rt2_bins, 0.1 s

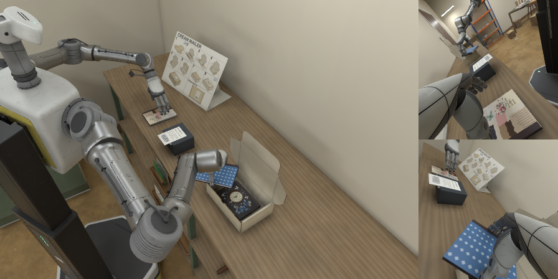R 334 -498 107, 5 2 -100, 98 20 5, 104, tips 9 -11 133, 25 111 135, 7 111 135, -11 111 132. L 592 -15 72, -2 -4 -100, 48 88 -5, 104, tips 8 18 128, 25 -121 130, 7 -121 131, -11 -121 127. Base. Camera -351 -871 1056, 62 36 -70, 50 -87 -1

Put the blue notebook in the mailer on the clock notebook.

0 126 113 127 128 130 106 32 128 128 128 128 128 128 128 128 128 128 128 128 128 128 125 128 128 128 0 128 128 128 128 128 128 128 128 128 128 128 128 128 128 128
